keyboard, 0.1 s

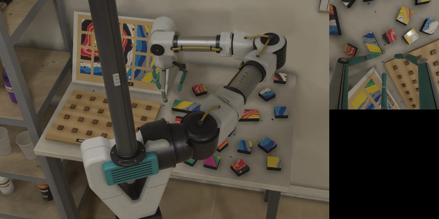R -59 1248 1364, 1 100 4, -95 2 -30, 73, tips 0 -43 200, 37 21 199, -37 21 200. Base. Camera 1356, -4 70 71, 100 6 0

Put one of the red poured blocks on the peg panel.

> d17 f3 w14 q1 x16 thumb 0 -13 3 index 17 10 4 middle -17 10 4
